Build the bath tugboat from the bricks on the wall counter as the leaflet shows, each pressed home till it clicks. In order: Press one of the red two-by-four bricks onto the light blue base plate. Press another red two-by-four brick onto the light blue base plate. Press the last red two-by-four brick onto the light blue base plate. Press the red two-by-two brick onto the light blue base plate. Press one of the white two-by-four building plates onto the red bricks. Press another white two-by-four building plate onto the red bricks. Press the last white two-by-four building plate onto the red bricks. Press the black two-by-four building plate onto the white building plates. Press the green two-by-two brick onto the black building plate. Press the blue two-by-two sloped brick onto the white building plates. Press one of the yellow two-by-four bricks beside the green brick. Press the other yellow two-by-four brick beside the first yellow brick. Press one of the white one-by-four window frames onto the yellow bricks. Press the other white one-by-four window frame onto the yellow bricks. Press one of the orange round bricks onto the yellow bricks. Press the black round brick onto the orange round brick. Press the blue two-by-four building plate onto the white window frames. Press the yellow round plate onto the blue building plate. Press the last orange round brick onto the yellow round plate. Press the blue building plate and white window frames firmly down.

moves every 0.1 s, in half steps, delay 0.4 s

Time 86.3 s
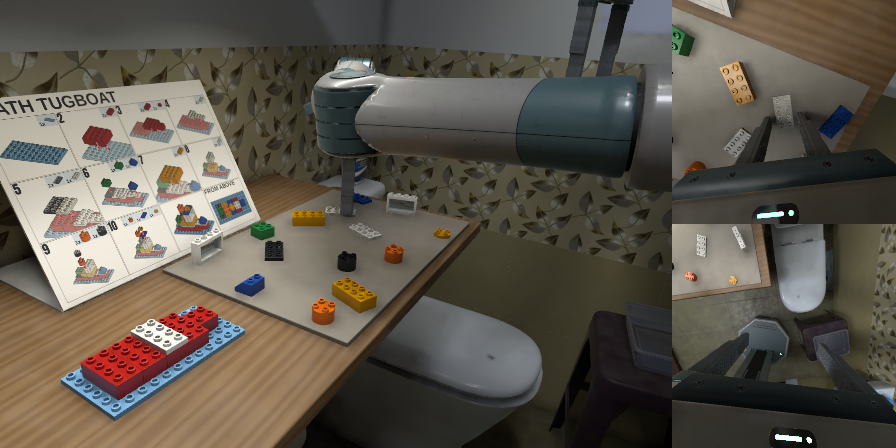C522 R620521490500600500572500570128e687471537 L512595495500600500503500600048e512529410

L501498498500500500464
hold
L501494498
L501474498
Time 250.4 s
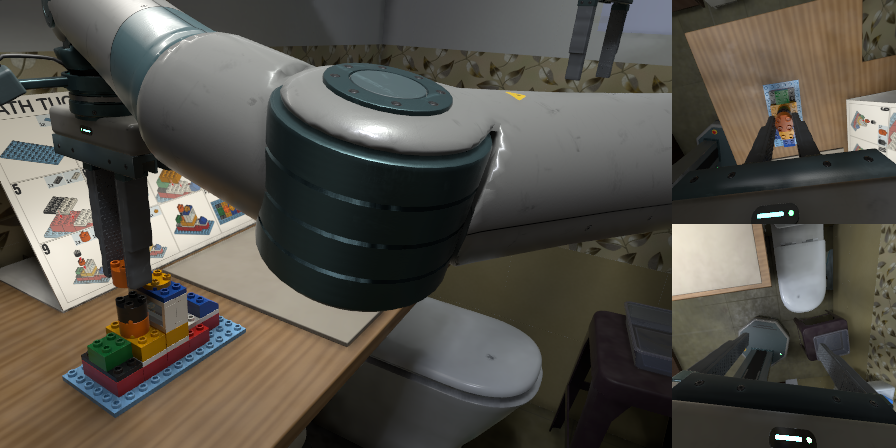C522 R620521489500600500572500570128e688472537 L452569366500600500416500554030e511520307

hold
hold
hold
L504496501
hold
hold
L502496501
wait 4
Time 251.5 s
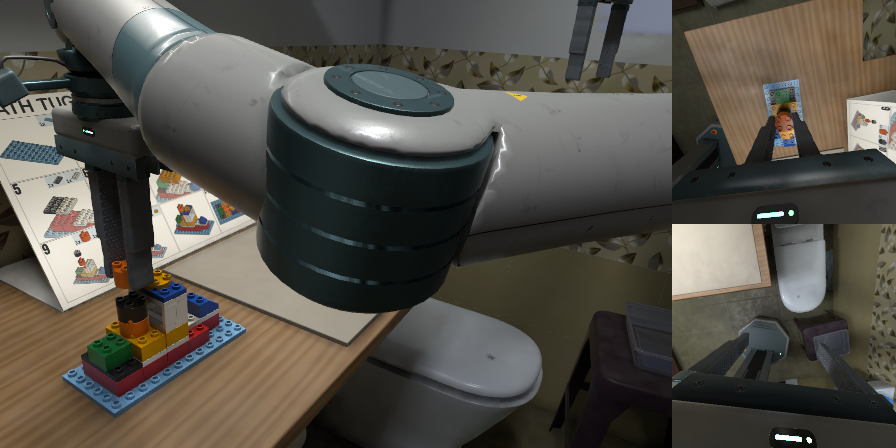C522 R620521489500600500572500570128e688472537 L452569366500600500416500554030e511520307

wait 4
L504498499498498501500
L502500499496498501500
L502510499
L502520501
L504522501
L504516499
L504508499
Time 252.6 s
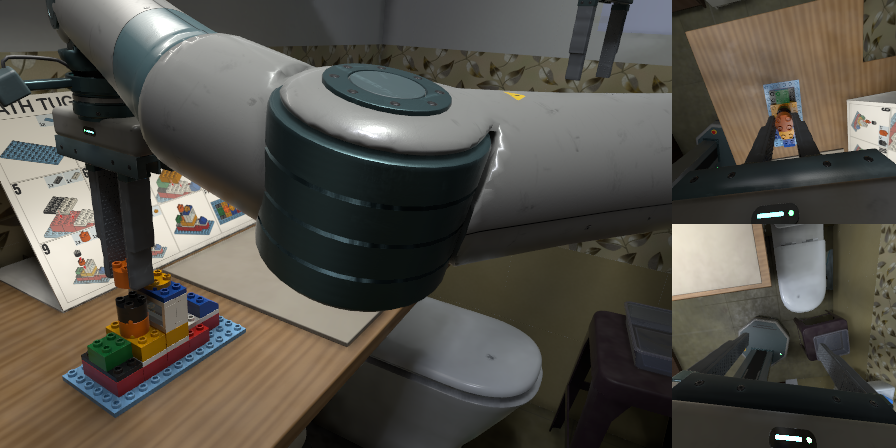C522 R620521489500600500572500570128e688472537 L452569366499600499416500553030e511520307

L502504501
L502504501
L502506501
L502510499
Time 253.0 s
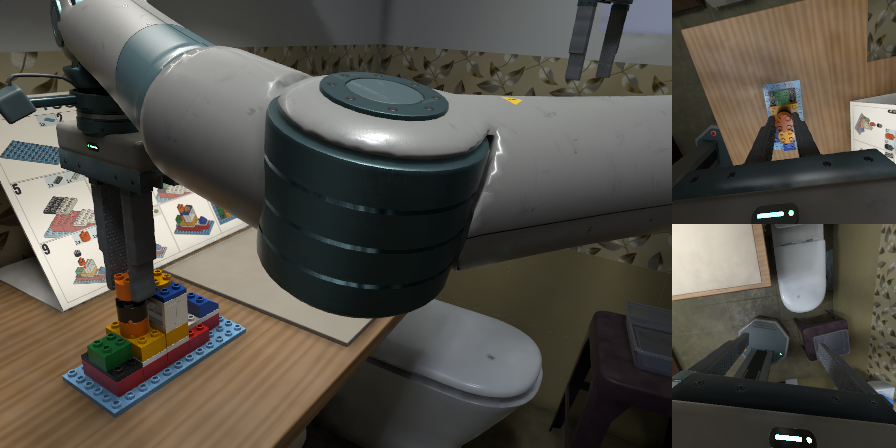C522 R620521489500600500572500570128e688472537 L452573366499600498415500553030e511521307

L504516499
L504522499
L502526499
L501526498
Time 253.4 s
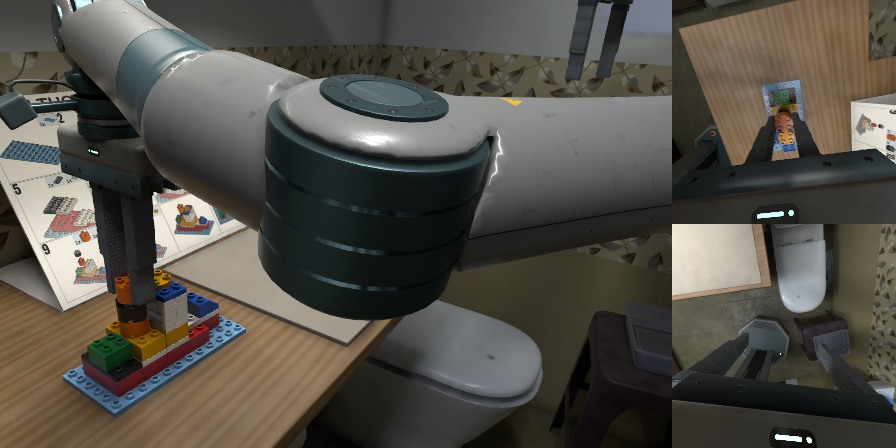C522 R620521489500600500572500570128e688472537 L452574367499600498415500553030e511521307

hold
hold
L501522498
L503512497
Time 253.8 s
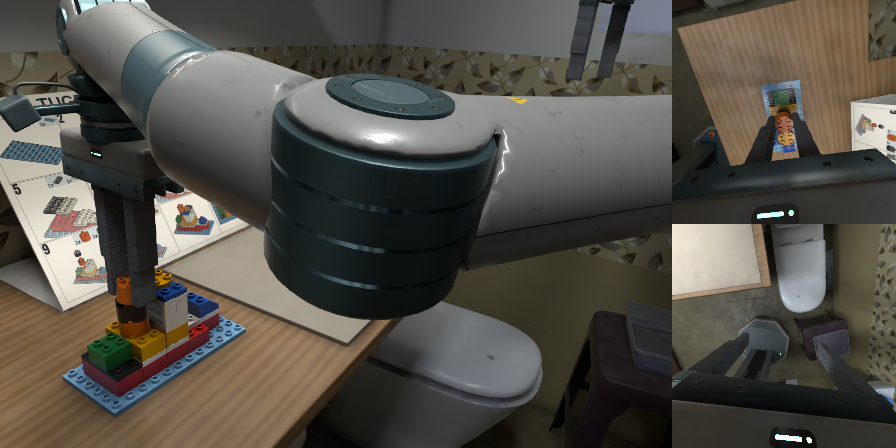C522 R620521489500600500572500570128e687472537 L452575367498600498415499553031e511521307

L503502497
L503500497
hold
hold
hold
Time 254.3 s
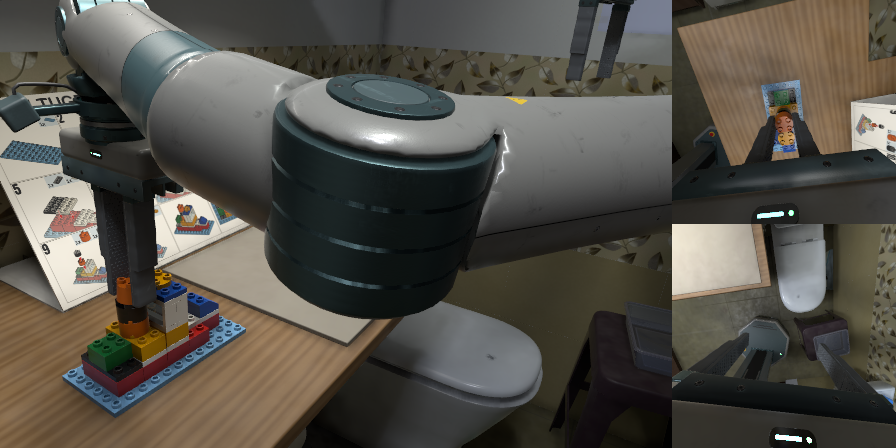C522 R620521489500600500572500570128e687473537 L452575367499600498415500553031e511522307

L504500499
L504498499
L504494499
L504488499
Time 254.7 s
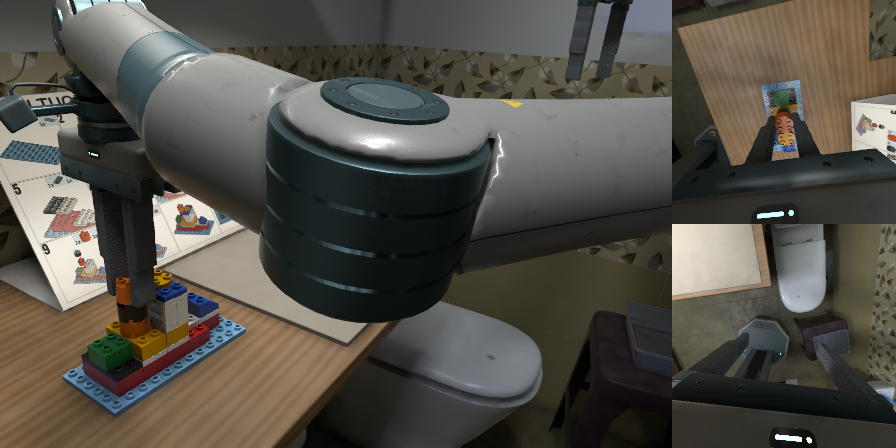C522 R620521489500600500572500570128e687472537 L452575367499600499415500553031e511522307

hold
L502488501
hold
hold
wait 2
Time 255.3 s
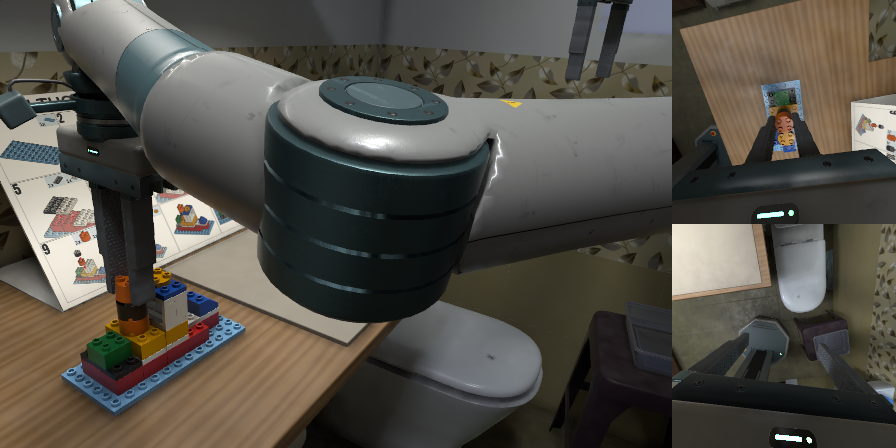C522 R620521489500600500572500570128e688472537 L452574366499600498415500553031e511521307

hold
L504502501
L504508501
hold
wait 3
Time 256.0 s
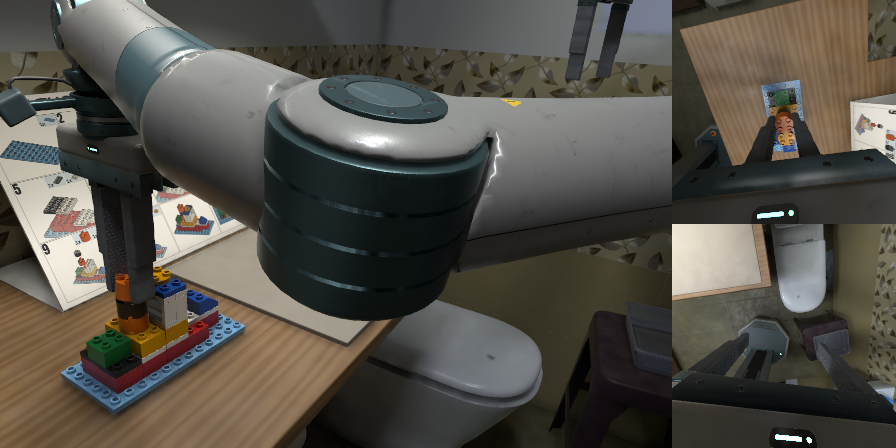C522 R620521489500600500572500570128e688472537 L452574366499600498415500553031e511521307

L504500499
hold
hold
L504502499500500500511
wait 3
L502486501
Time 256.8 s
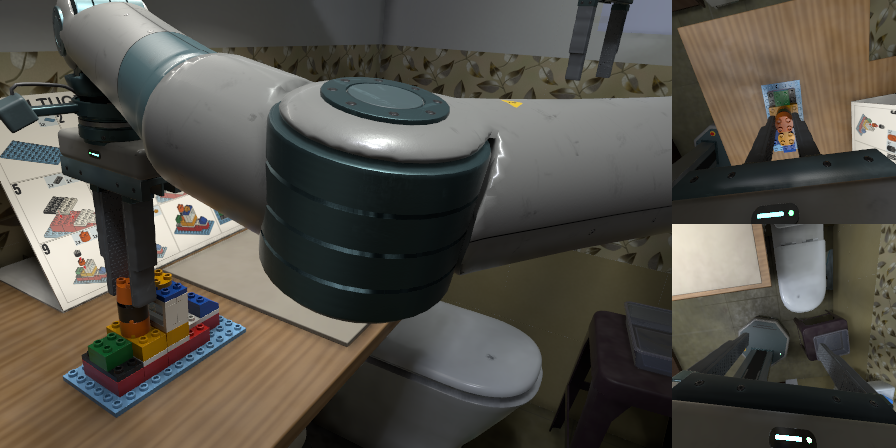C522 R620521489500600500572500570128e688472537 L452575367499600498415500553031e511522307

L502472501502500499500
L502460501
L504460501502500499500
L504468501502500499500
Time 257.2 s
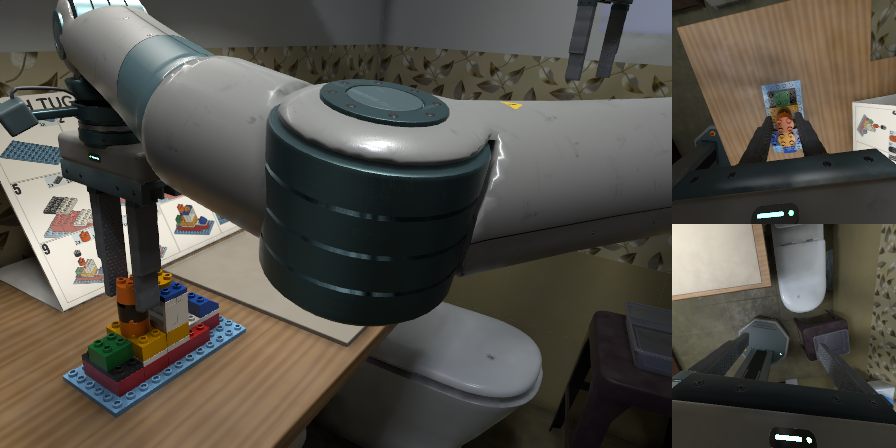C522 R620521489500600500572500570128e688472537 L452576366499600498415500553042e511522307

hold
hold
hold
L504498501500500500460
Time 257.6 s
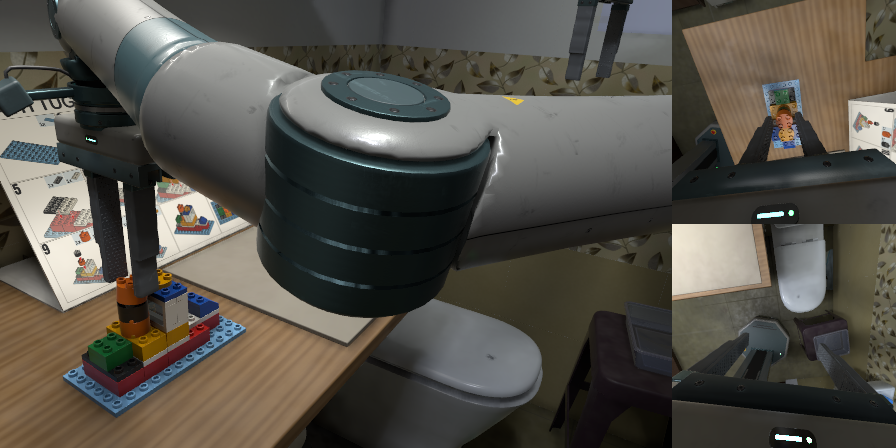C522 R620521489500600500572500570128e688472537 L452570367500600499415500553042e511521307

hold
hold
hold
hold
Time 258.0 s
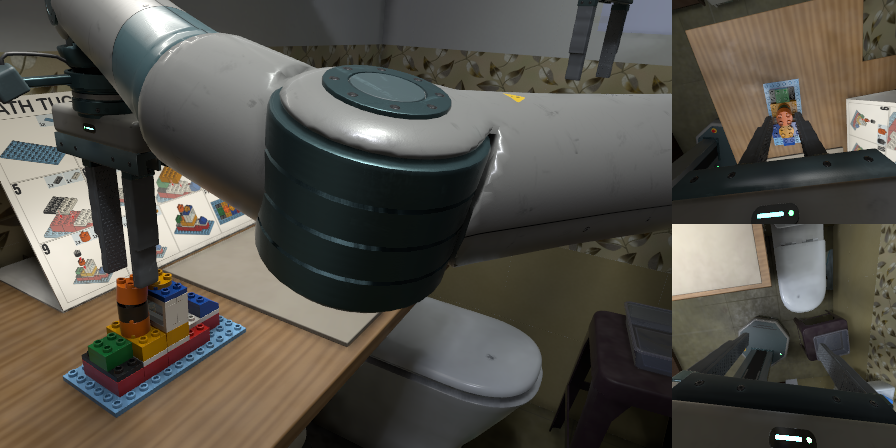C522 R620521489500600500572500570128e688472537 L452568367500600500415500553042e511520307

hold
L502500499
L502504499
L502510499
L502514499
L502520501
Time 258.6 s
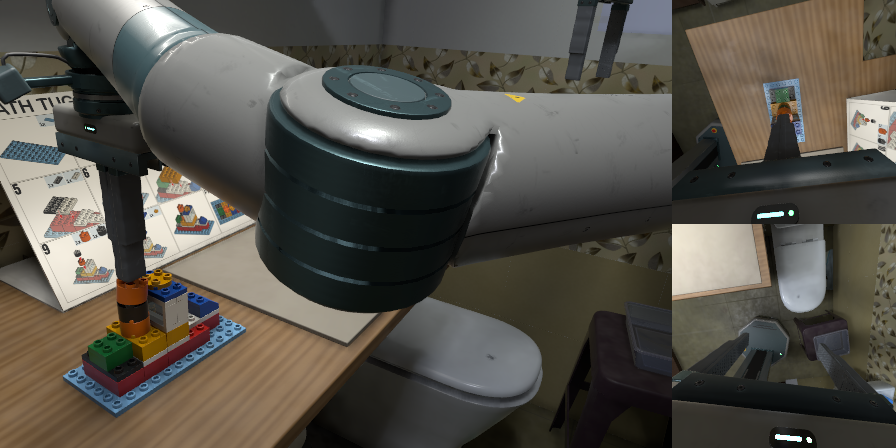C522 R620521489500600500572500570128e688472537 L452569367500600500415500553000e511520307

L502526501
L502524501
hold
L502518501
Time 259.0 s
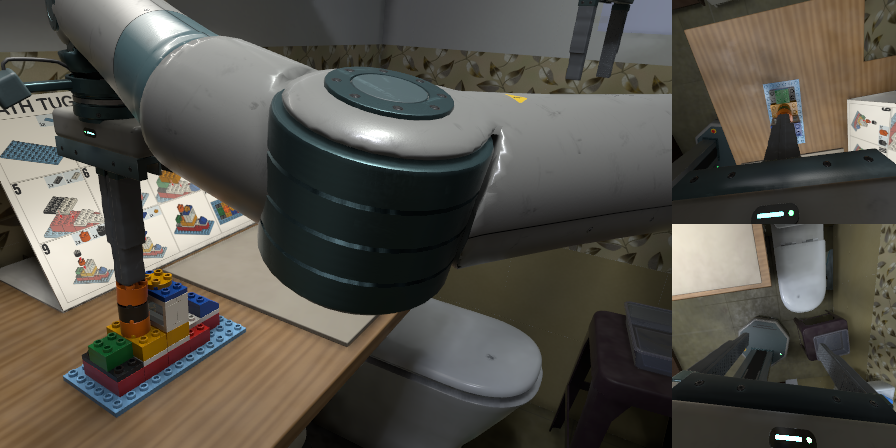C522 R620521489500600500572500570128e688472537 L452570366500600500415500553000e511521307

L502506501
L502490501
L502474501
L504466501
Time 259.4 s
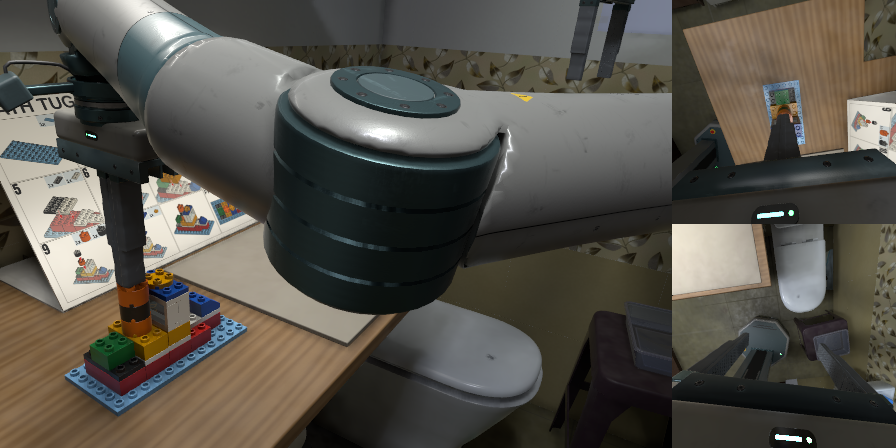C522 R620521489500600500572500570128e687472537 L452570366499600500415499553000e511521307

L506470500
hold
hold
hold
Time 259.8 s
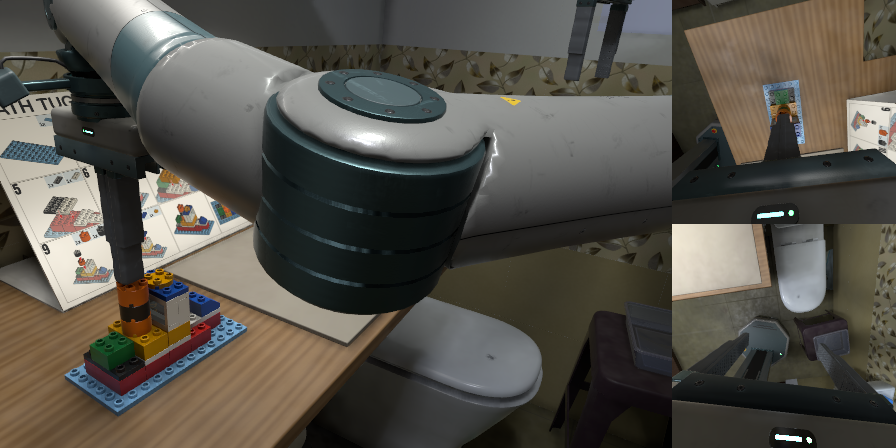C522 R619521489500600500572500570128e687473537 L452568367500600500415500553000e510521308

hold
hold
hold
hold
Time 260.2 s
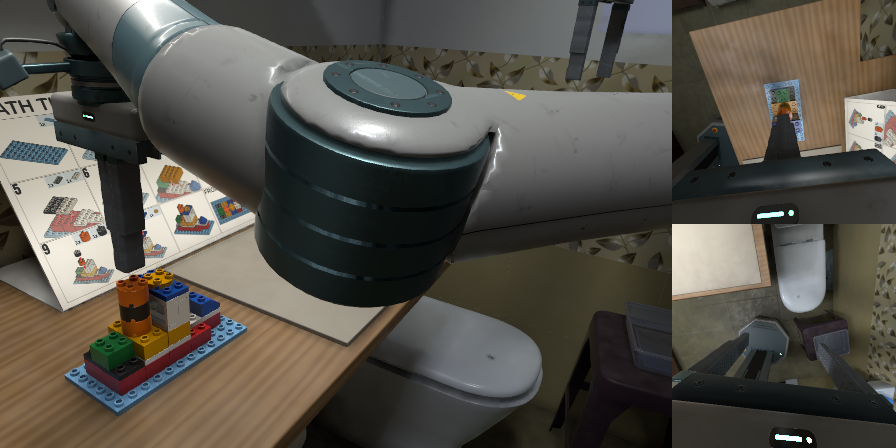C522 R620521489500600500572500570128e688472537 L452566367500600500415500553000e510520308

hold
L505502503
L506508505
L506512505
L504514501
L504514499
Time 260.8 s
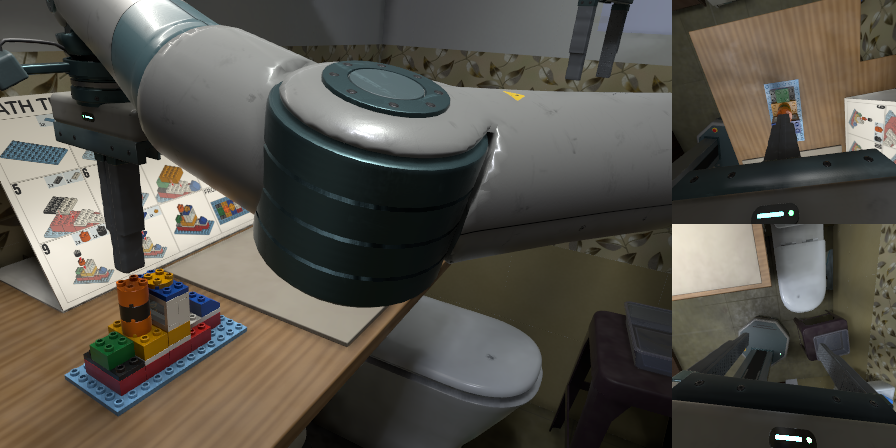C522 R620521489500600500572500570128e688472537 L452566367500600500415500553000e510520308

L504514499
L502516499
L502520501
L502526499
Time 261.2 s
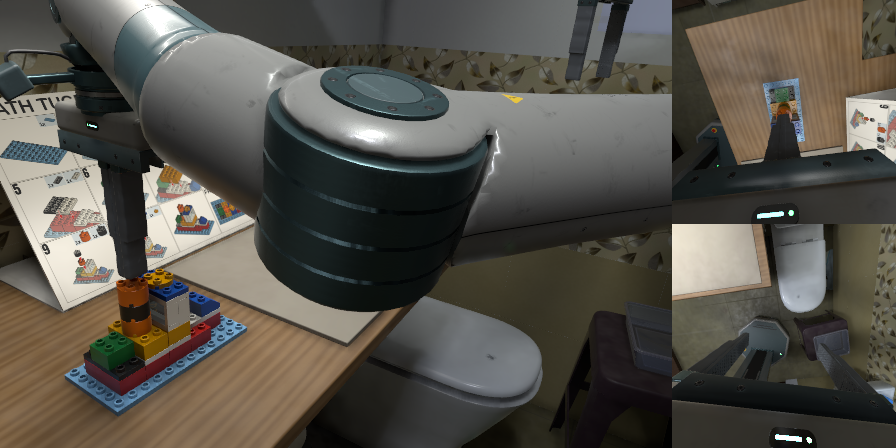C522 R620521489500600500572500570128e688472537 L453568367500600500415500553000e510520308

L502534499
L502536499
L502534499
L502518499
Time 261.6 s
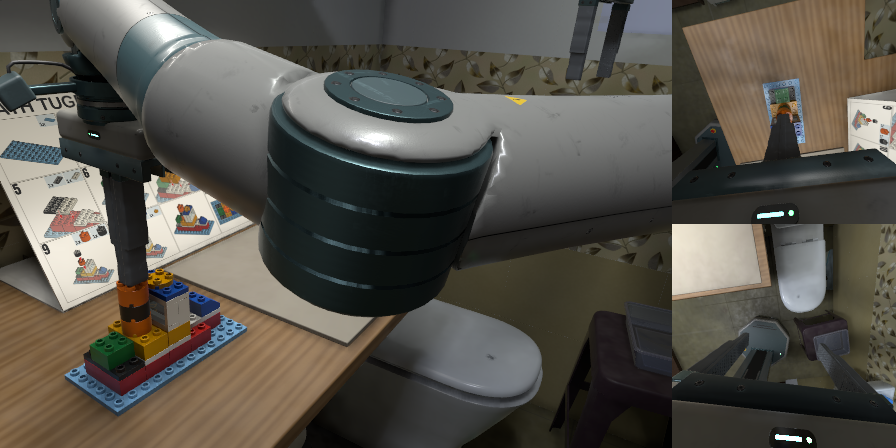C522 R620521489500600500572500570128e688472537 L453570367499600500415499553000e511521307

L502502499
L502484499
L502470499
L504468499
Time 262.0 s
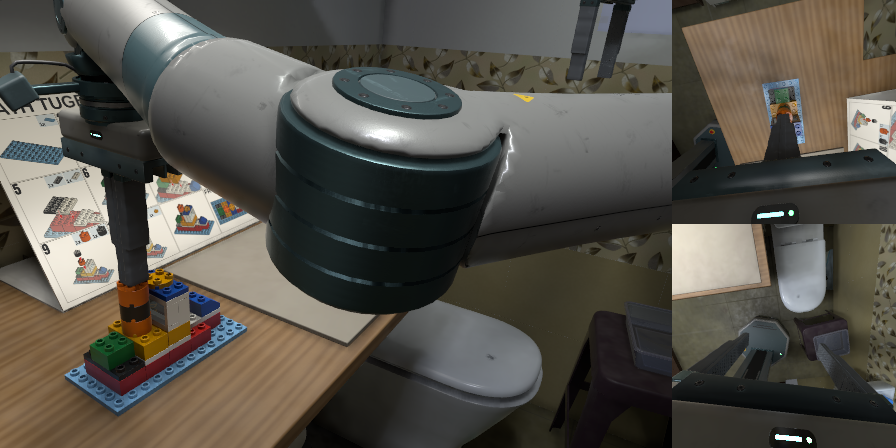C522 R621521489500600500572500570128e687472537 L453570367499600500415499553000e511521307

L506476500
hold
hold
hold
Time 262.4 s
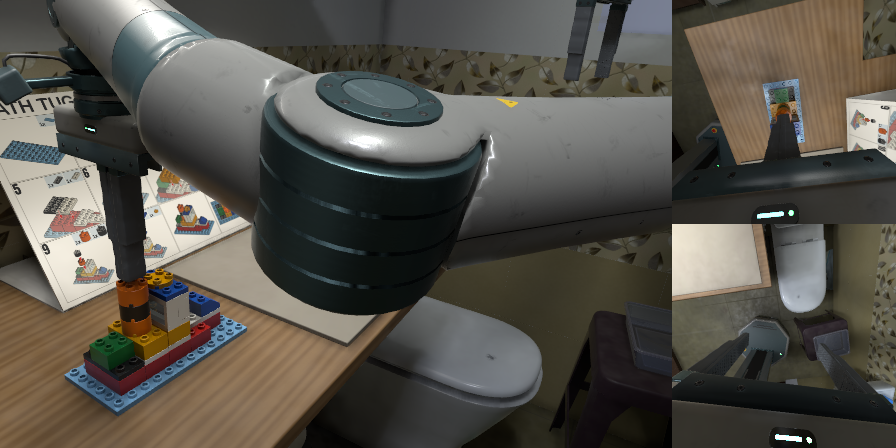C522 R619521489500600500572500570128e687473537 L452568367500600500415500553000e510521308

hold
hold
hold
hold
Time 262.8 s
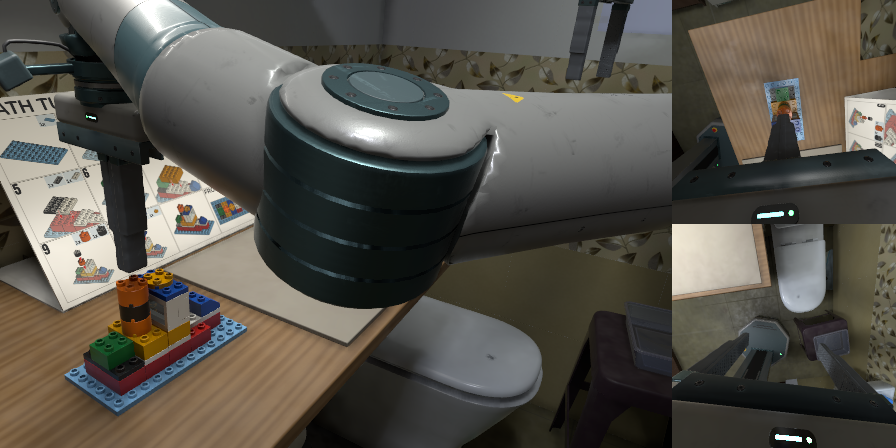C522 R620521489500600500572500570128e688472537 L453566367500600500415500553000e510520308

L509498508498500501540
L513498517498500501540
L518498524499500502540
L520498525499502502538
L520506525e497496509
L517518522498500501500
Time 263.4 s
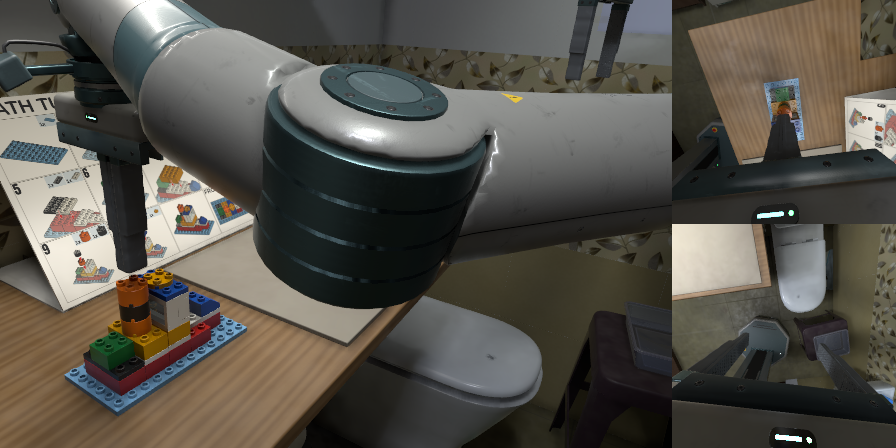C522 R620521489500600500572500570128e688472537 L453566368500600500415500553013e510520308

L513536515
L508554506
L504562501
L502562499
